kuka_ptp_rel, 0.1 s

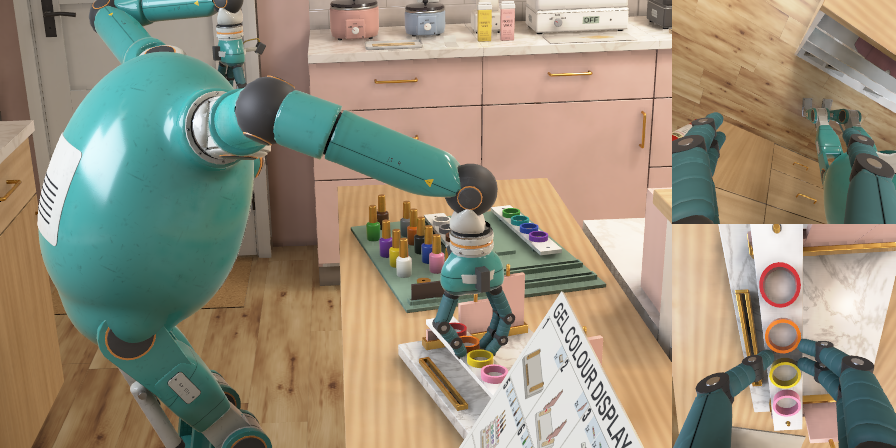R joints 98 129 -110 82 116 -66 -26, 239 -717 77, 2 0 -100, 99 -15 2, 25, tips 0 -20 146, 12 23 147, -12 23 147. L joints 121 125 -75 143 -60 95 -44, 265 349 218, 0 0 -100, 0 -100 0, 126, tips 0 75 145, 12 -74 147, -12 -74 147. Torso joints 414. Base. Camera -465 -1842 750, 38 86 -34, 91 -42 -4

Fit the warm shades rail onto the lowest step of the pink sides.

R: PTP_REL {A1 -0.02, A2 0.03, A3 -0.09, A4 0.11, A5 0.00, A6 0.14, A7 0.03}
R: GRIP(10.3)
